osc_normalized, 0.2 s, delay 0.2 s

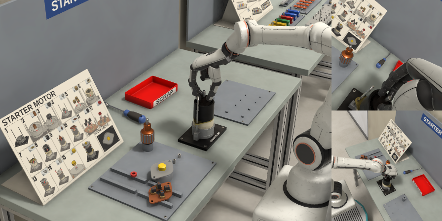R 503 -89 177, -1 0 -100, 100 0 -1, 15, tips 21 48 176, 34 84 178, 9 85 177, -14 60 80, -31 59 73. Base. Camera -232 1410 1109, 44 -74 -51, -86 -52 0

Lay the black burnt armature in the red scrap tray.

[-0.004, -0.001, 0.170, 0.000, 0.000, 0.000, 0.99, 0.000, 0.000, 0.000, 0.000, 0.000, 0.000, 0.000, 0.000, 0.000, 0.000, 0.000, 0.000, 0.000, 0.000, 0.000, 0.000, 0.000, 0.000]
